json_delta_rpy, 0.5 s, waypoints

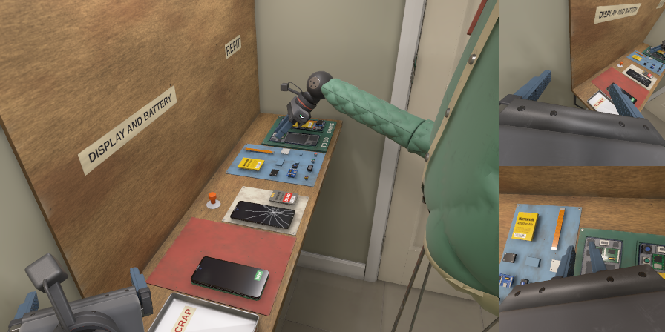R 615 -647 41, 58 26 -77, 41 -91 0, 26. L 534 234 283, 71 -59 -38, -67 -73 -13, 110. Base. Camera 192 428 665, 38 -75 -55, -91 -42 -6

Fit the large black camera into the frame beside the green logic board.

{"right": {"position": {"x": -45.4, "y": 53.9, "z": 1.1}, "rotation": {"roll": 0.3, "pitch": 0.0, "yaw": 33.1}}, "left": {"position": {"x": 0.0, "y": 0.5, "z": 0.0}, "rotation": {"roll": -0.1, "pitch": 0.0, "yaw": 0.0}}, "base": {"forward": 0.0, "left": 0.1, "turn_left": 0.0}}
